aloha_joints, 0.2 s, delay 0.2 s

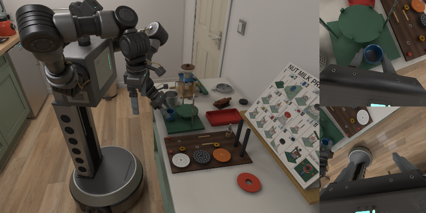R joints -17 142 34 109 -77 48 139, 422 -388 343, 0 0 -100, 0 -100 0, 110. L joints 111 -18 -121 112 -68 -32 30, 497 -58 61, 66 -13 -74, -19 -98 0, 49. Torso joints 643. Base. Camera 598 -1024 768, -13 82 -56, 99 15 -2
[1.938, -0.310, -2.114, 1.959, -1.186, -0.557, 0.528, 0.45, -0.295, 2.478, 0.600, 1.898, -1.337, 0.838, 2.424, 1.00, 0.643, 0.000, 0.000, 0.000]

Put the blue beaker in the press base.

[1.904, -0.309, -2.112, 1.948, -1.207, -0.580, 0.523, 0.42, -0.293, 2.478, 0.599, 1.898, -1.338, 0.839, 2.423, 1.00, 0.642, 0.000, 0.000, 0.000]
